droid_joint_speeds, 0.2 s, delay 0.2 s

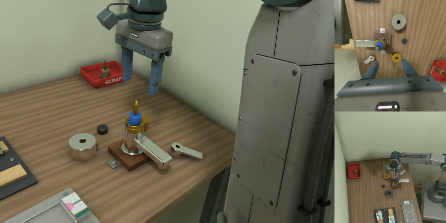R joints 5 6 1 103 0 71 -118, 480 -28 157, 0 0 -100, 92 40 0, 67. Torso joints 393. Camera -28 205 452, 72 -44 -54, -45 -88 12

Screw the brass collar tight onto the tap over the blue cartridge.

[0.05, 0.27, 0.04, 0.11, -0.06, -0.36, -0.38, 0.39, 0.000]
